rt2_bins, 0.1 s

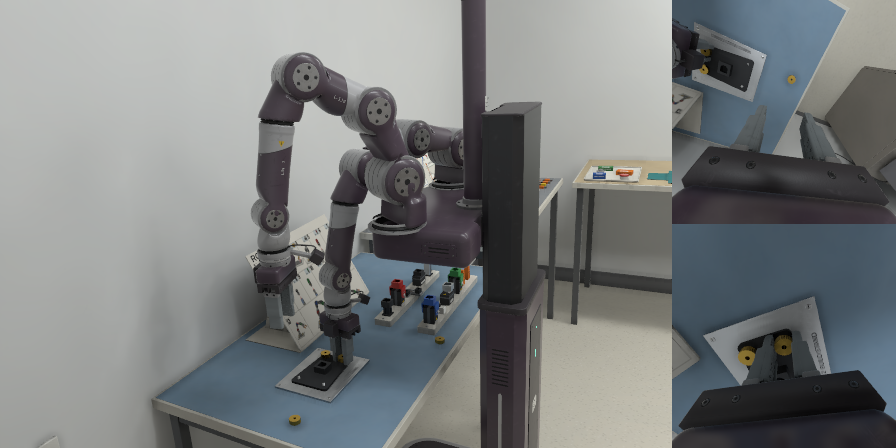R 236 182 25, 0 -1 -100, -99 16 0, 24. L 233 415 250, 0 -1 -100, -20 98 -1, 48. Base. Camera -429 1262 762, 50 -82 -29, -87 -49 -8

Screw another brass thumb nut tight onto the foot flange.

0 128 128 128 128 128 88 235 128 128 128 128 128 128 124 128 128 128
